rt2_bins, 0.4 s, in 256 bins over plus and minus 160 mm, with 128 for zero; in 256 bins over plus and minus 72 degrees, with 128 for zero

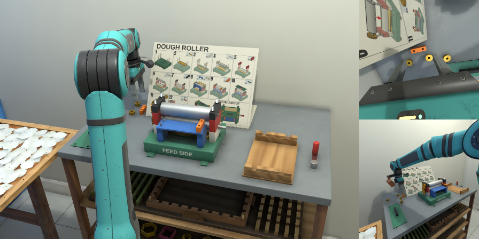R 799 -5 86, -3 -8 -100, -96 27 1, 68. Base. Camera -545 -185 737, 86 1 -50, -2 -100 -5

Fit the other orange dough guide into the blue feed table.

0 127 127 112 128 128 128 98 128 128 128
